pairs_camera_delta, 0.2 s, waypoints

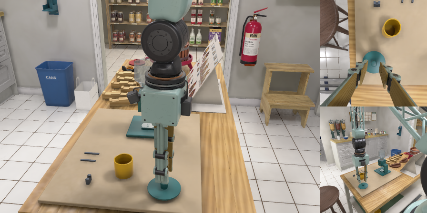R 10 161 749, 0 89 45, 24 -43 87, 39. Camera 569, 1 -89 -45

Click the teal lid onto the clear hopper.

position x=+0 y=+12 z=+6 rotation rx=+0.9 ry=-0.1 rz=-0.1
